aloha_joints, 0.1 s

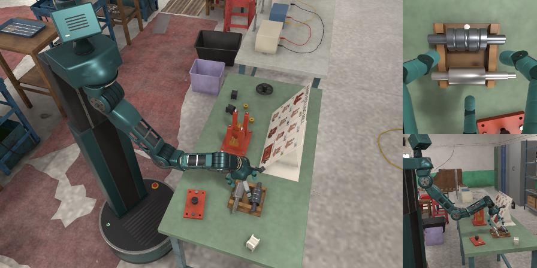R joints -21 32 86 35 -83 117, 584 256 104, 27 10 -96, -7 -99 -12, 94, tips 0 -56 153, 48 28 152, -48 28 152. Torso joints 662. Base. Camera 944 -358 1233, -47 47 -75, 72 69 -2
[-0.364, 0.563, 1.503, 0.617, -1.451, 2.044, 0.64, 0.000, -0.056, 0.153, 0.048, 0.028, 0.152, -0.048, 0.028, 0.152, 0.662, 0.000, 0.000, 0.000]

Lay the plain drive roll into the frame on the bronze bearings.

[-0.360, 0.563, 1.462, 0.639, -1.434, 2.039, 0.64, 0.000, -0.056, 0.152, 0.048, 0.028, 0.152, -0.048, 0.028, 0.152, 0.662, 0.000, 0.000, 0.000]
